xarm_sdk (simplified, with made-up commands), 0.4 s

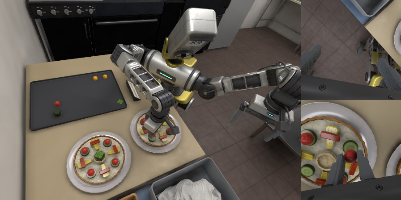R 418 119 68, 0 0 -100, 100 -5 0, 24. L 292 413 234, 0 0 -100, 0 -100 0, 110. Base. Camera 772 232 675, -61 -27 -74, -54 83 14
right.set_servo_cartesian([418.2, 119.4, 68.4, -179.8, 0.2, 86.9])
right.set_gripper_position(187)
left.set_servo_cartesian([291.7, 413.0, 234.2, -179.9, -0.1, 0.1])
left.set_gripper_position(850)
base.move(0.0, 0.0, 0.0)

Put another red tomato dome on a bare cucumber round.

right.set_servo_cartesian([418.2, 121.7, 67.5, -180.3, 0.0, 87.0])
right.set_gripper_position(181)
left.set_servo_cartesian([291.9, 412.5, 234.6, -179.9, -0.1, 0.1])
base.move(0.2, -0.2, 0.0)
